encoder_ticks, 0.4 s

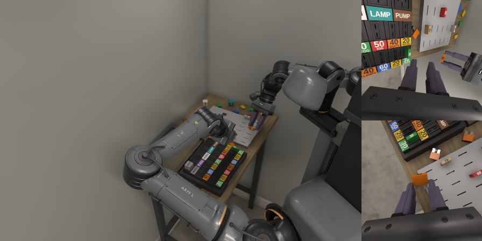R joints 111 35 -113 81 -64 44 -140, 553 -153 104, -15 47 -87, 97 24 -4, 28. L joints 114 38 -107 113 -40 9 17, 507 3 144, 25 -60 -76, 31 -69 65, 22. Torso joints 382. Base. Camera -190 503 948, 72 -28 -64, -42 -91 -7
3314,2445,764,2970,1315,2552,460,28,3342,2475,835,3330,1590,2148,2237,22,382,0,0,2048

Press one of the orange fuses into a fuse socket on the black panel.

3270,2471,845,3035,1385,2582,474,24,3288,2464,866,3344,1678,2071,2224,22,382,0,0,2048
